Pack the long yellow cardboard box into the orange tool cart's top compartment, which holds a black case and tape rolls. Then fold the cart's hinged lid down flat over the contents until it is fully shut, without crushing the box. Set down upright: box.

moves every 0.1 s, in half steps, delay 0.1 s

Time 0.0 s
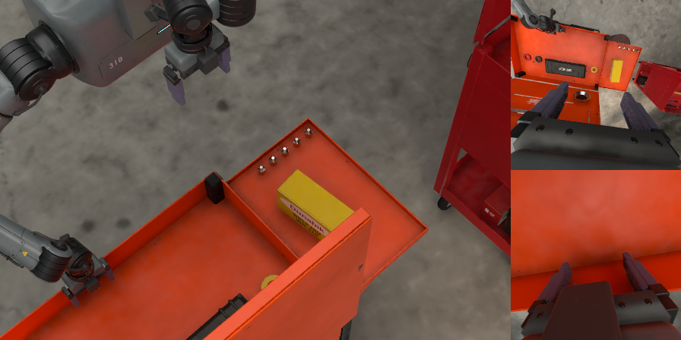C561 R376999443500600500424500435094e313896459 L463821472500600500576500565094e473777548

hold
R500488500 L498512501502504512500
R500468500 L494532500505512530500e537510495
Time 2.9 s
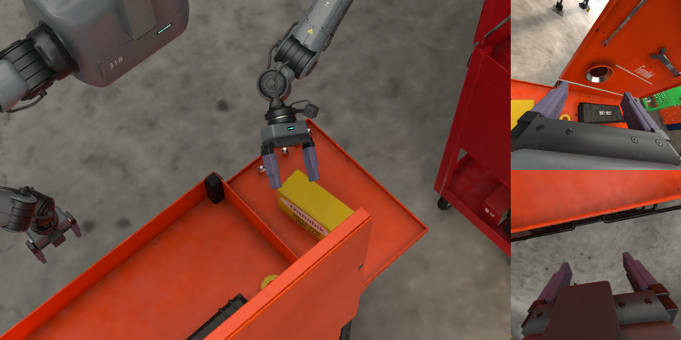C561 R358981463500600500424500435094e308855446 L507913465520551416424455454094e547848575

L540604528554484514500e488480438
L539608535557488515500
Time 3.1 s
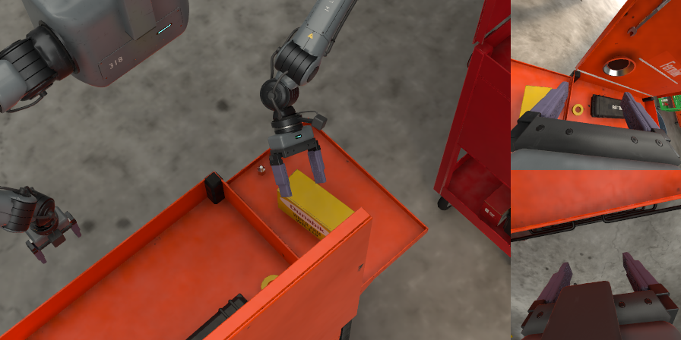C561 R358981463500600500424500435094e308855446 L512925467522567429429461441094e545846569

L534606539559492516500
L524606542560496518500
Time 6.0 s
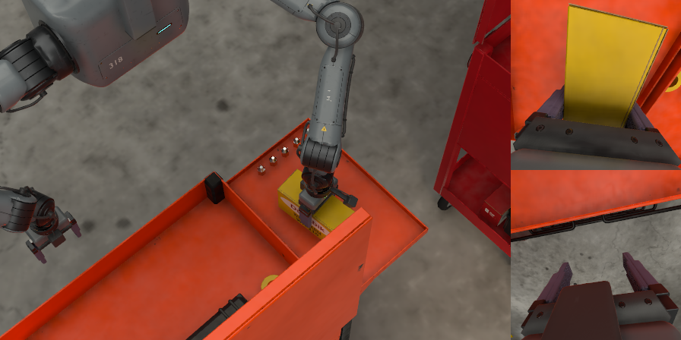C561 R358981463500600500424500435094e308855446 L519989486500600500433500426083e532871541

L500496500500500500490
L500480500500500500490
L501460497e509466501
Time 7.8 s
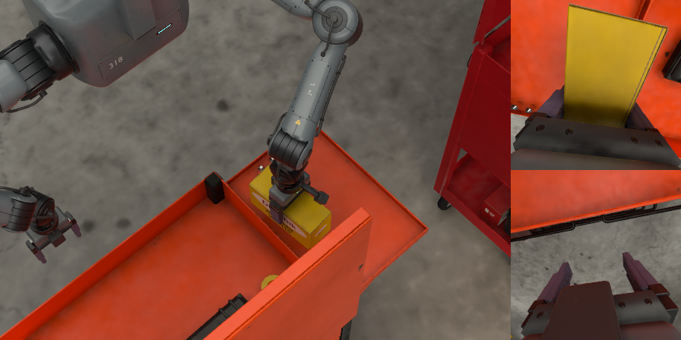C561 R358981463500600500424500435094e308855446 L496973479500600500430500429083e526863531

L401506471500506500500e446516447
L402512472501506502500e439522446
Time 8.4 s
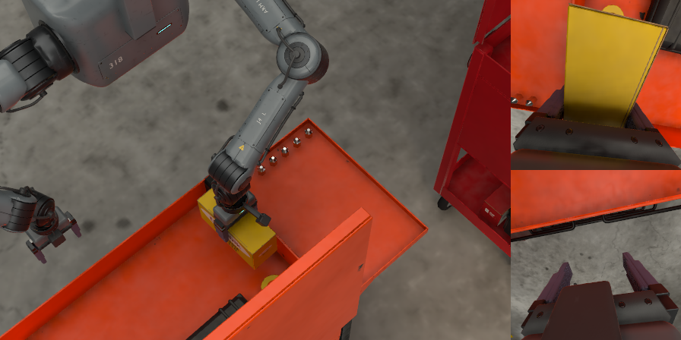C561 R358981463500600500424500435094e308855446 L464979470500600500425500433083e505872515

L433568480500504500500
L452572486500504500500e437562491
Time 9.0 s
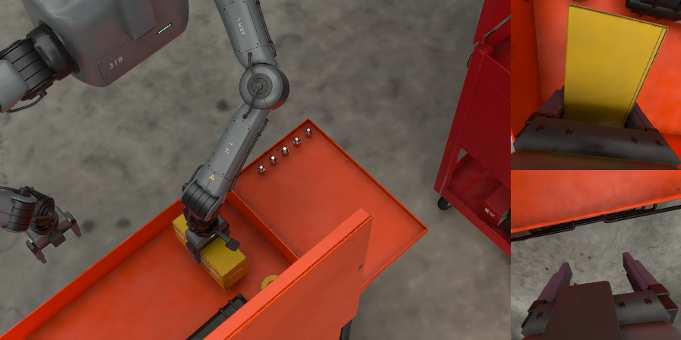C561 R358981463500600500424500435094e308855446 L450999467500600500424500436083e489890514

L502520499
L499510498
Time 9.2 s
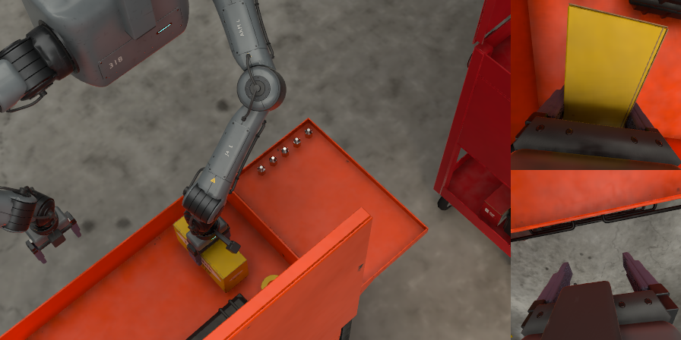C561 R358981463500600500424500435094e308855446 L450999467500600500424500436083e488891514

L500502500
hold
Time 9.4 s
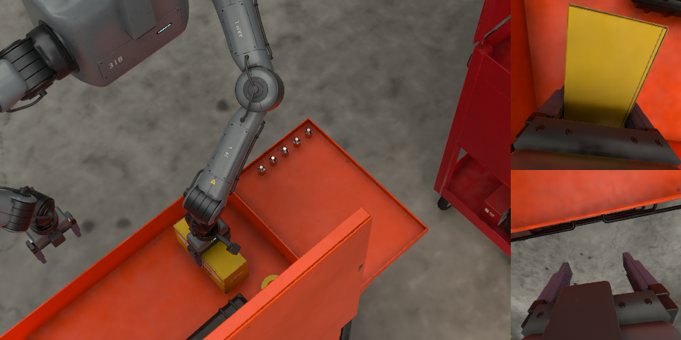C561 R358981463500600500424500435094e308855446 L450999466500600500424500435083e487892514

hold
L500502500500500500514
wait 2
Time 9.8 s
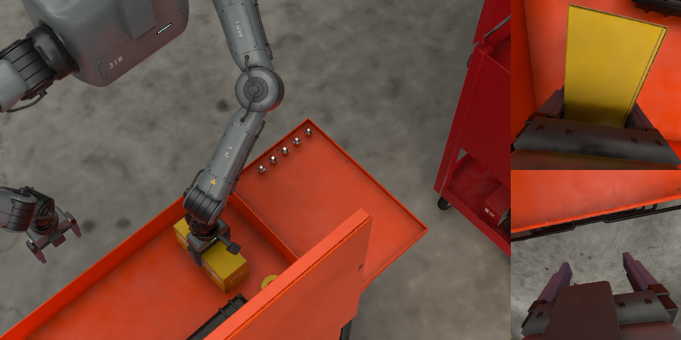C561 R358981463500600500424500435094e308855446 L450999466500600500424500436083e487892514

hold
hold
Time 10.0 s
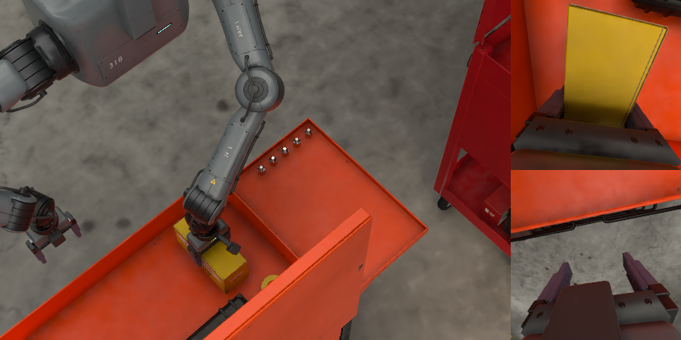C561 R358981463500600500424500435094e308855446 L450999466500600500424500435094e487892514

hold
L500486500
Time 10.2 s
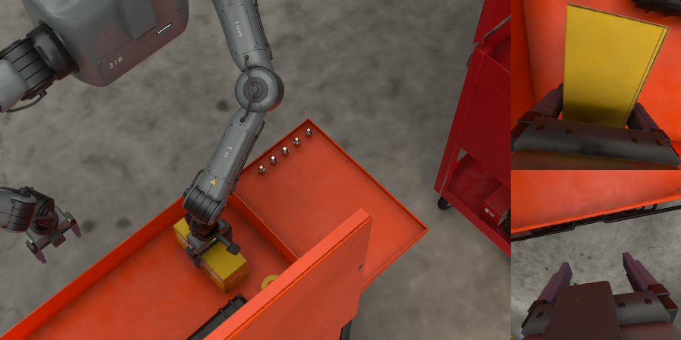C561 R358981463500600500424500435094e308855446 L450999466500600500424500436094e487892514

L500462500
L502436499500498500500
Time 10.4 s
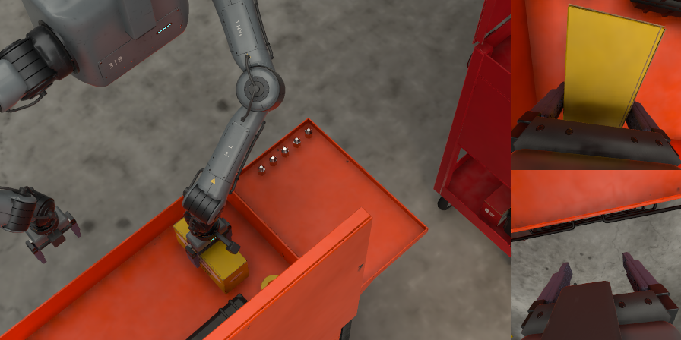C561 R358981463500600500424500435094e308855446 L450999466500600500424500436094e489890514

L504412499
L504402499498488507500
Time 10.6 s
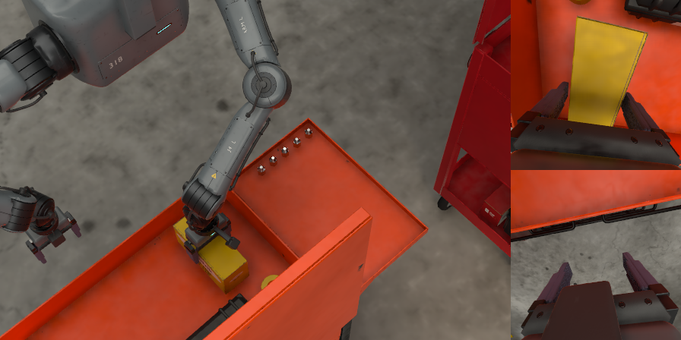C561 R358981463500600500424500435094e308855446 L450993466500600500424500435094e491888514

L507404497498470518500
L516410496498460524500
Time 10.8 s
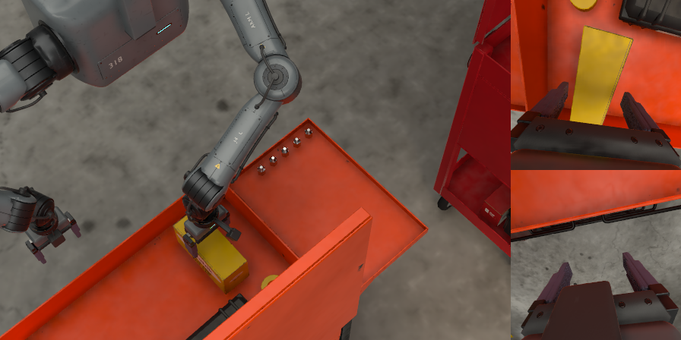C561 R358981463500600500424500435094e308855446 L451980466494600498432494427094e502881516

L524414491497456527500
L534418489496456529500
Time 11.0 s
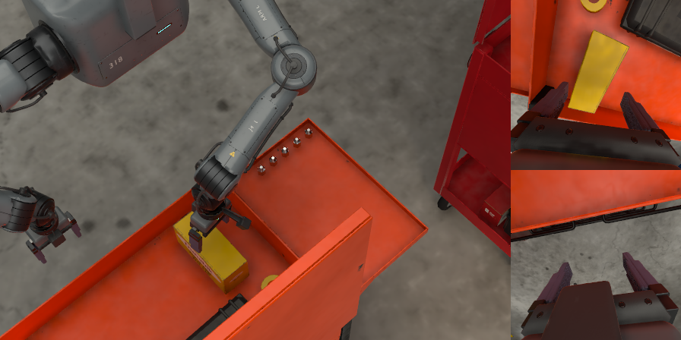C561 R358981463500600500424500435094e308855446 L454970465485599495445487417094e510879521

L546420487496456529500e578482561
L556424483496456529500e574482566
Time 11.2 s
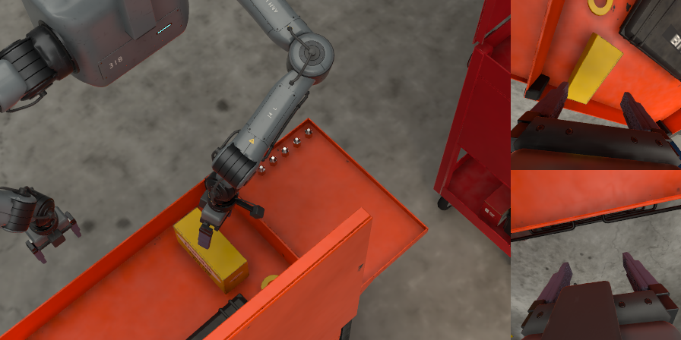C561 R358981463500600500424500435094e308855446 L458961464475596490462481410094e519877527

L561430481494456530500
L566434482495458532500
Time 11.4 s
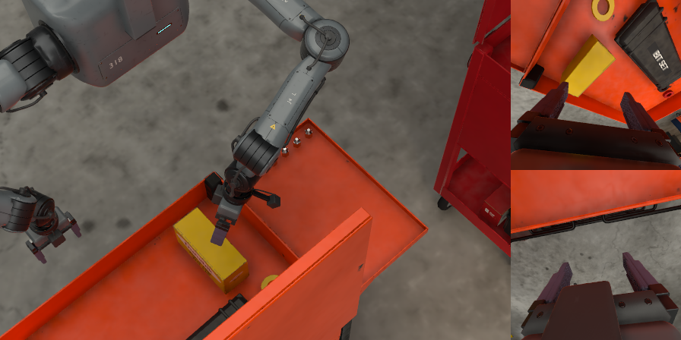C561 R358981463500600500424500435094e308855446 L465953462467593482480475405094e527875535

L570434482495458532500
L571432480493458533500
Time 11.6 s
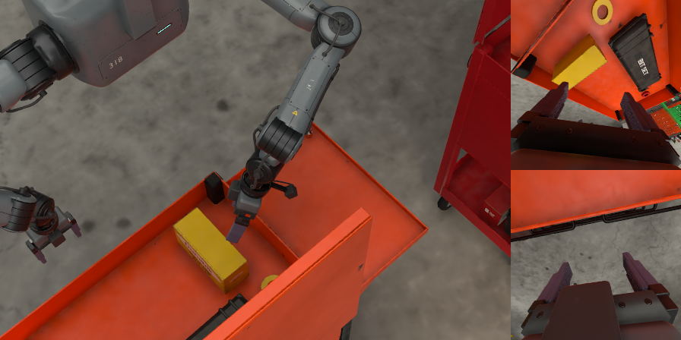C561 R358981463500600500424500435094e308855446 L471947460461589477494472404094e530875539

L571430480493460533500
L573428479493462533500
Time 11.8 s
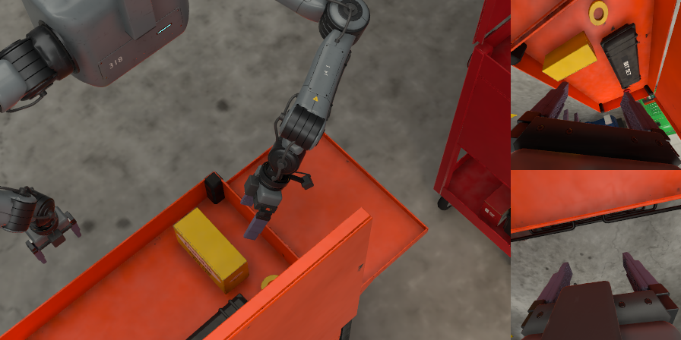C561 R358981463500600500424500435094e308855446 L479939458455583468513470405094e535876548

L577426478491462533500
L579426477490464536500
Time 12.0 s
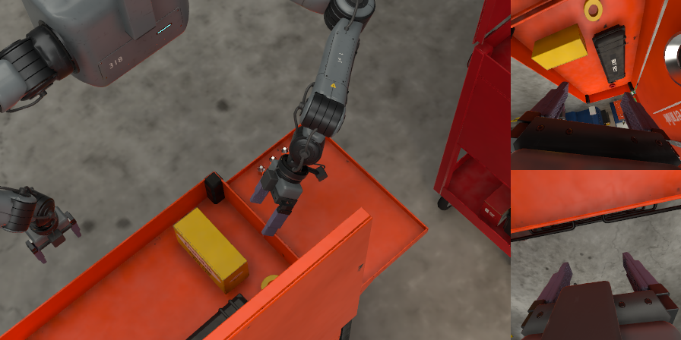C561 R358981463500600500424500435094e308855446 L489929455450574456534470411094e539876558

L579426477488466536500
L579424477487468535500
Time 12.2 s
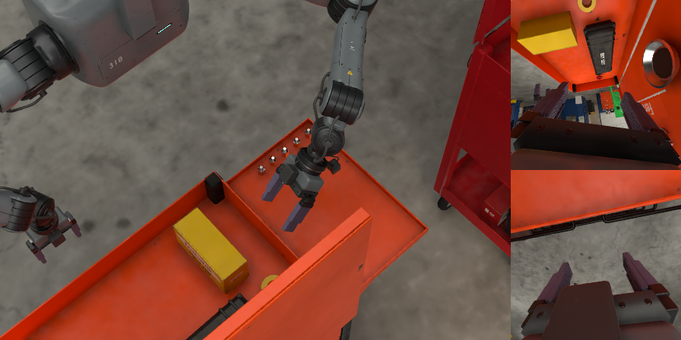C561 R358981463500600500424500435094e308855446 L496923453447567448546472416094e540876562

L580424479487470533500
L580422479485472533500
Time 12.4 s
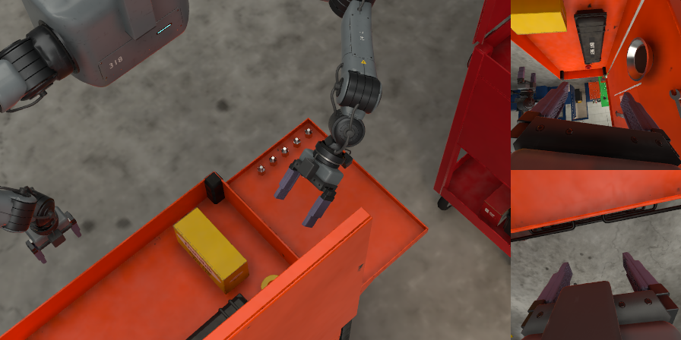C561 R358981463500600500424500435094e308855446 L507912450446555437562476426094e542877569

L580424479485474533500
L580424479485478533500e503502518
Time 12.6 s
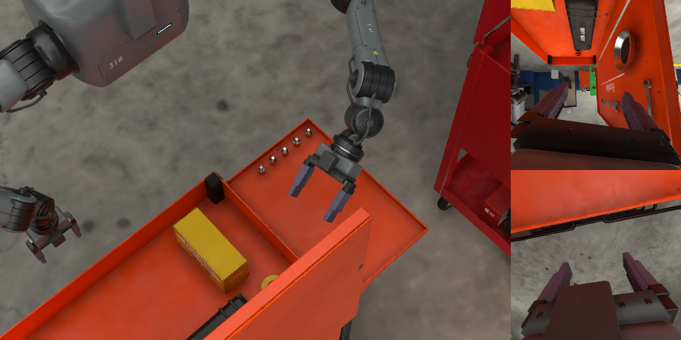C561 R358981463500600500424500435094e308855446 L514906449446547430570479432094e542878571

L581422476482480532500e500502513
L578420473481482530500e497506499
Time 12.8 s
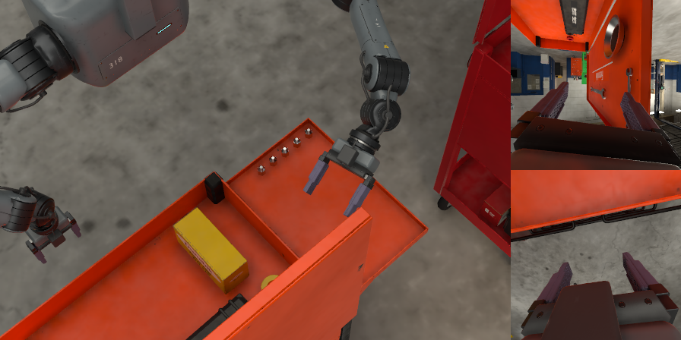C561 R358981463500600500424500435094e308855446 L525895445447533422579486441094e542878574

L575422466481484530500e496504482
L564426455481486529500
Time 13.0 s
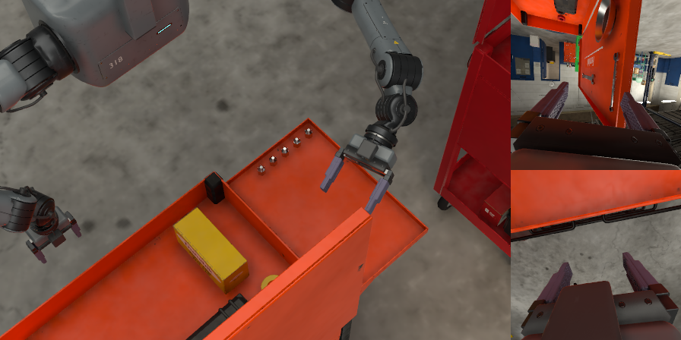C561 R358981463500600500424500435094e308855446 L531888443448524418583490445094e542878573

L550430441479488525500
L528448438482490522500
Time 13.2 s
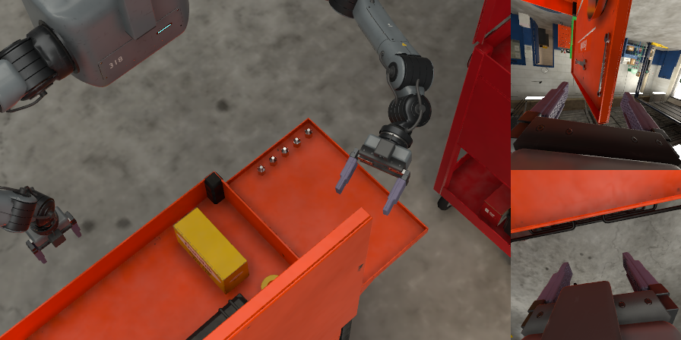C561 R358981463500600500424500435094e308855446 L539878436451510413587496450094e541879566

L504472447487492516500
L492490467493496509500
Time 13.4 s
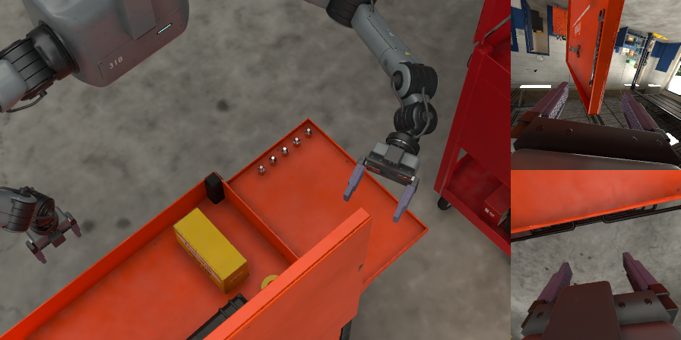C561 R358981463500600500424500435094e308855446 L540875430453502412588500453094e539880561

L494498485
hold
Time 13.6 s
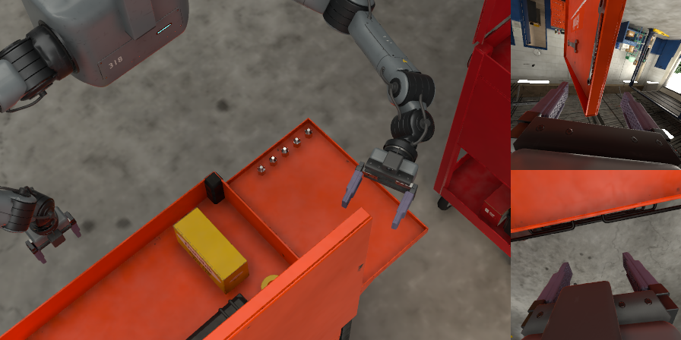C561 R358981463500600500424500435094e308855446 L540874428453500412588501453094e538880559

hold
L498500501
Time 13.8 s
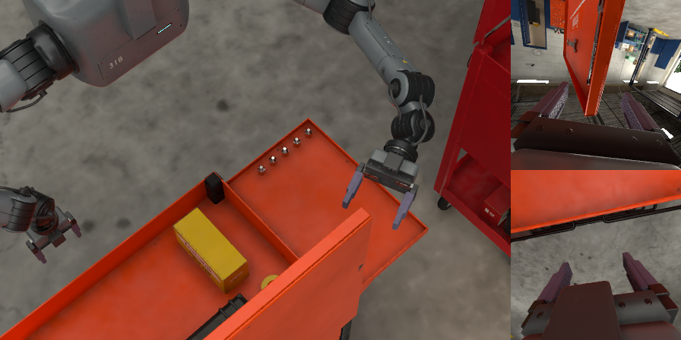C561 R358981463500600500424500435094e308855446 L540874428453500411589500453094e538880560

L494500489500500500460
L489500470
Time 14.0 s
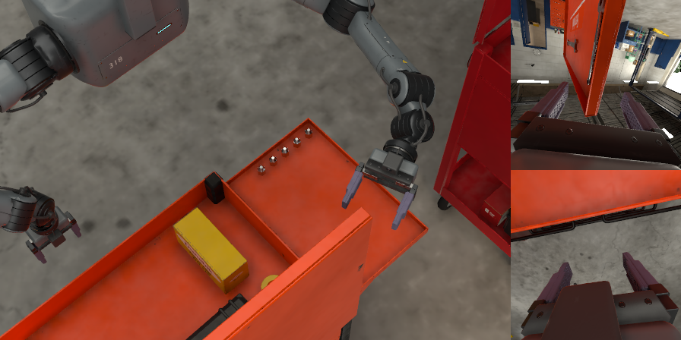C561 R358981463500600500424500435094e308855446 L539874427453500411589500453094e538880559

L481498456
L477498451
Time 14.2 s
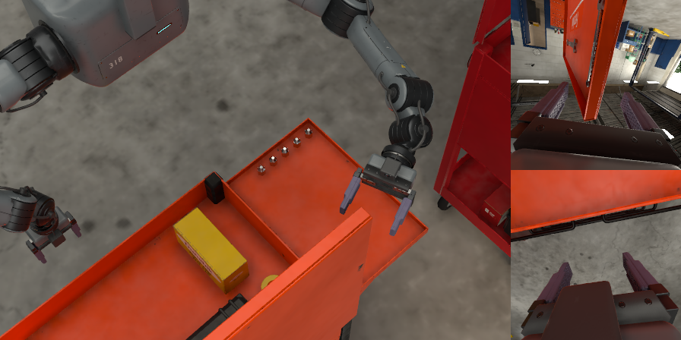C561 R358981463500600500424500435094e308855446 L537874422453500412588500453091e536879554

L475502456
L477500468497498499500
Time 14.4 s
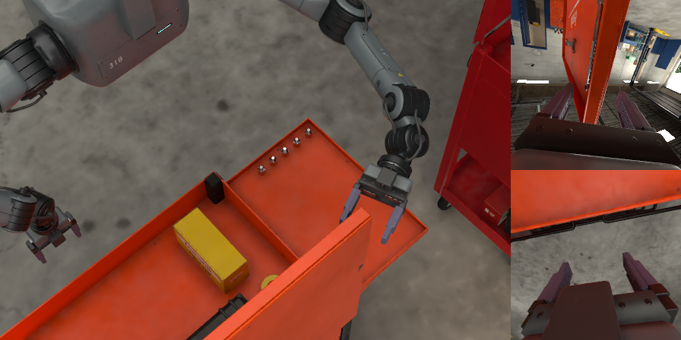C561 R358981463500600500424500435094e308855446 L535874418453500412588500453069e536879552

L476500488497500497500
L473502512493504494500
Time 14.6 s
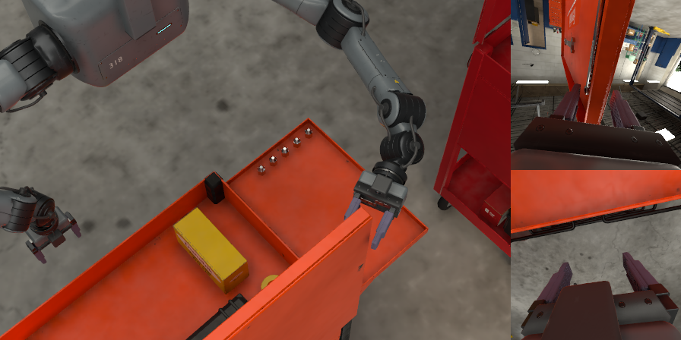C561 R358981463500600500424500435094e308855446 L532874415453500412588499453054e534879548

L470504533491506493500
L458506548490510491500
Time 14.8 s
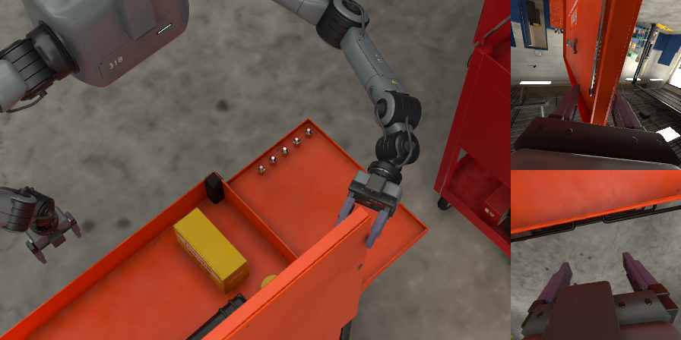C561 R358981463500600500424500435094e308855446 L530874417452498412588496452056e534880550

L446510561486514486500
L435516571483516483500
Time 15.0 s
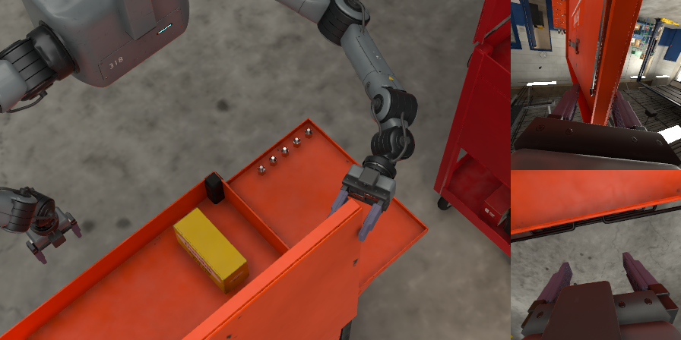C561 R358981463500600500424500435094e308855446 L526875422449497414586490450057e535883554

L428522580482516481500
L423530586482518479500e510522573
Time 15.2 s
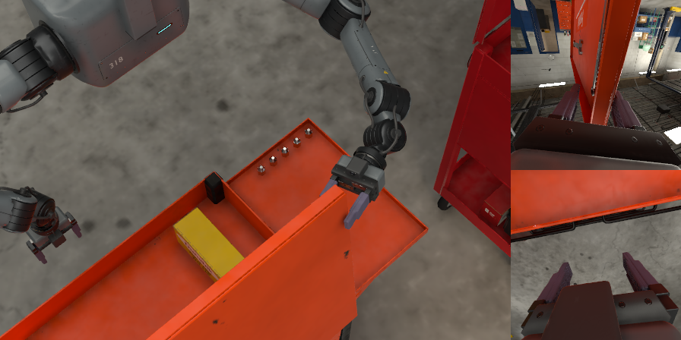C561 R358981463500600500424500435094e308855446 L518877432444494418581479446055e536889565

L423536586480520475500
L429540584480518475500
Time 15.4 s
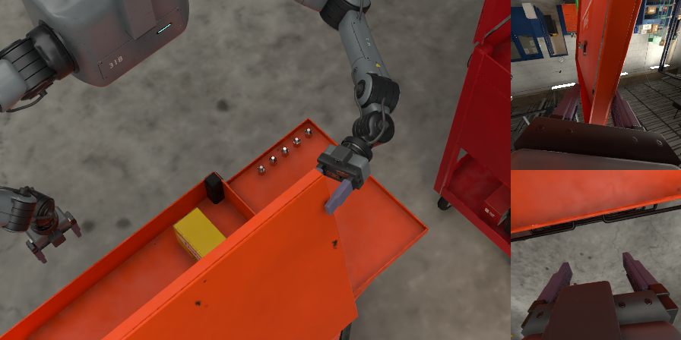C561 R358981463500600500424500435094e308855446 L509881442437494422575467442054e537890573

L435546582482518475500
L439550583482516475500
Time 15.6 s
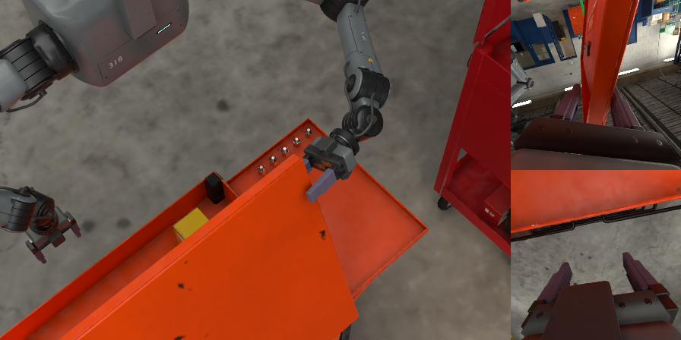C561 R358981463500600500424500435094e308855446 L502886451432495427568456441054e537891580

L442556579482514475500
L450556572482514475500
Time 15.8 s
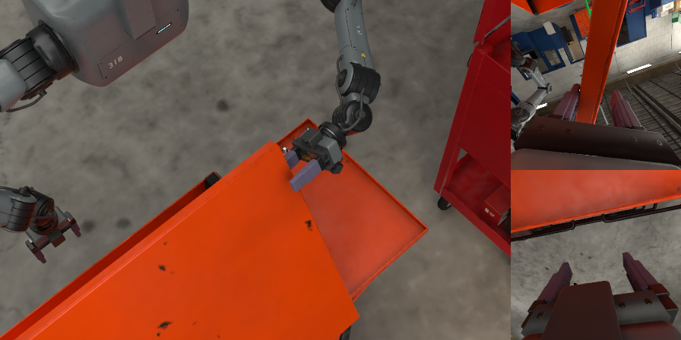C561 R358981464500600500424500435094e308855446 L494893460428497431560446440056e537892587

L451562569485514476500
L454566566485512476500
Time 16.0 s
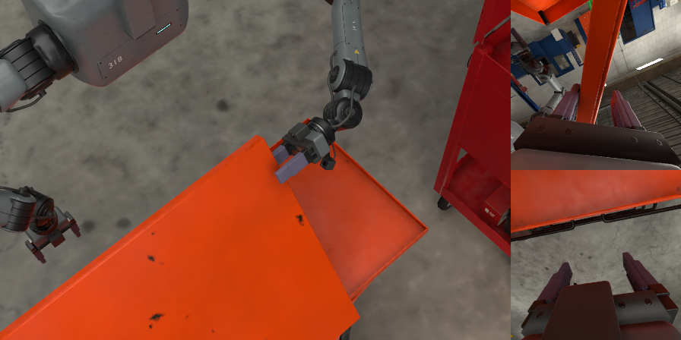C561 R358981463500600500424500435094e308855446 L490898465425499434553440441056e537892589

L455570562484510474500
L457574557484510474500
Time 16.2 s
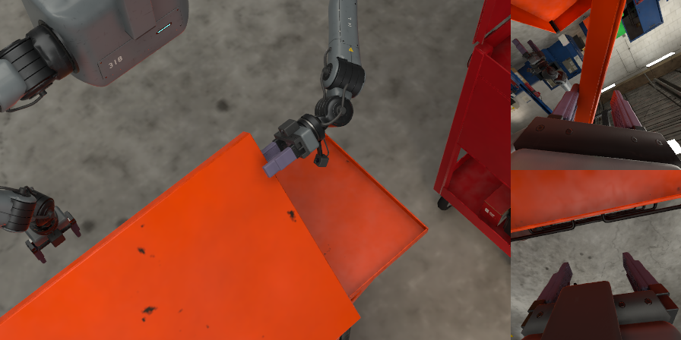C561 R358981464500600500424500435094e308855446 L482909475422504437542430443057e537892596

L462576553484510474500
L464580547484510474500e500496517
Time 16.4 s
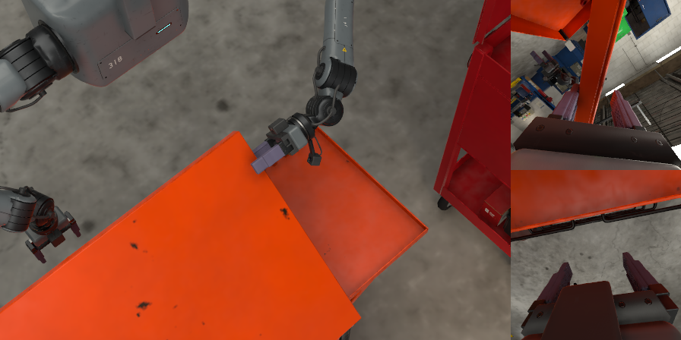C561 R358981464500600500424500435094e308855446 L477918481421508440533422446057e536892599

L467584544486508473500
L472586538486508473500
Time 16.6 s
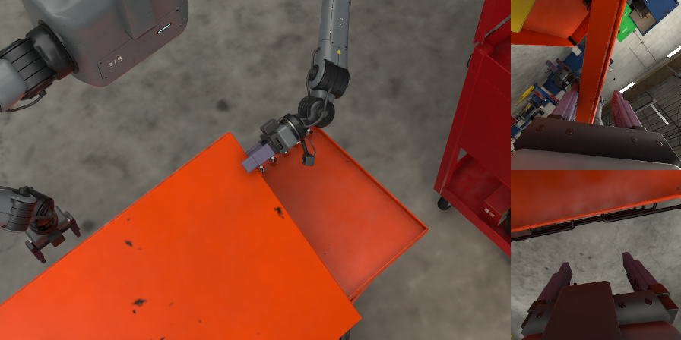C561 R358981464500600500424500435094e308855446 L472928486420513442523417450057e536893601

L475588535486508473507
L477590530486506473500
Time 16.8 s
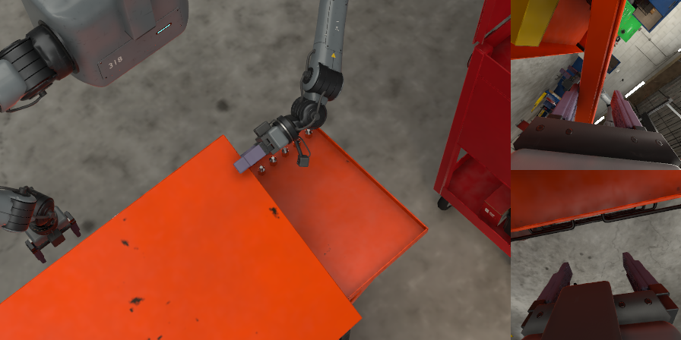C561 R358981464500600500424500435094e308855446 L468939490420518443513412454057e535895601

L482592526486504473500
L487590522486504475500
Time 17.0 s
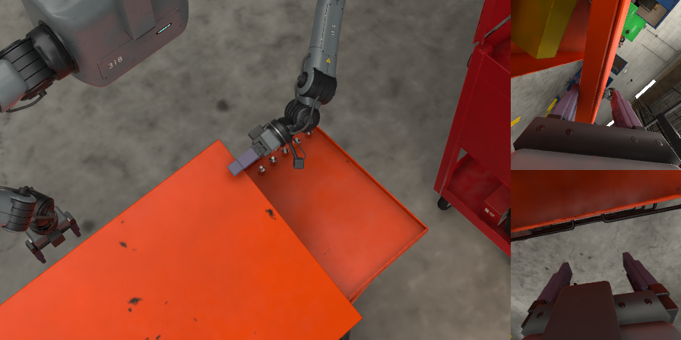C561 R358981464500600500424500435094e308855446 L465951494421523443503409459058e533897601

L489584517487504477500
L493574511488504479500
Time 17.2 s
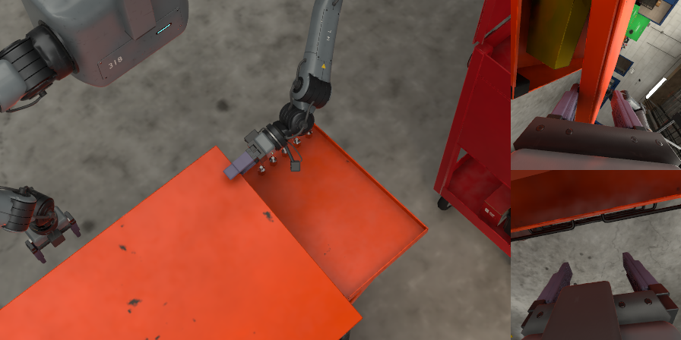C561 R358981463500600500424500435094e308855446 L464961496423528443493407464058e531900600

L496560506491502482500
L499548503493502486500
